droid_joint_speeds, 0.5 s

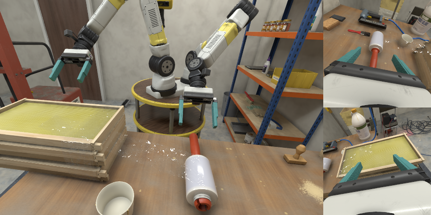R joints 95 2 -18 127 81 55 54, 97 -653 1092, 59 -57 -58, -70 -71 -1, 110. L joints -15 47 43 120 40 -42 120, 523 -327 984, 59 -58 -56, -69 -72 0, 110. Camera 803 -716 1276, -70 55 -46, 61 79 3

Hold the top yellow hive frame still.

[0.00, 0.00, 0.00, 0.00, 0.00, 0.00, 0.00, 0.00, 0.00, -0.02, 0.00, 0.01, 0.01, 0.00, 0.00, 0.00]
